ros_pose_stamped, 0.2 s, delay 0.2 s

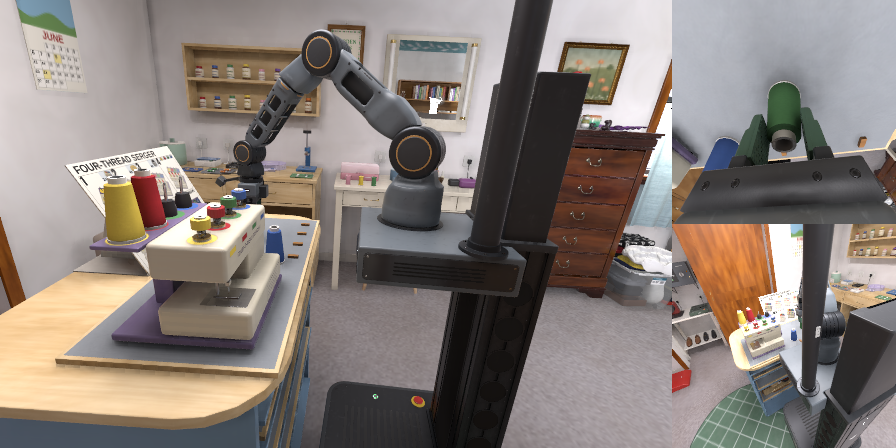R 512 -175 94, 0 0 -100, 6 -100 0, 40. Base. Camera 179 744 406, 8 -94 -33, -99 -10 5
pose: {position: {x: 0.5116, y: -0.1752, z: 0.0942}, orientation: {x: -1.000, y: -0.030, z: 0.000, w: 0.000}}
gripper: {position: 0.0398}
base: {forward: 0.0000, left: 0.0000, turn_left: 0.000}

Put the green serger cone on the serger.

pose: {position: {x: 0.5112, y: -0.1757, z: 0.1092}, orientation: {x: -1.000, y: -0.030, z: 0.000, w: 0.000}}
gripper: {position: 0.0266}
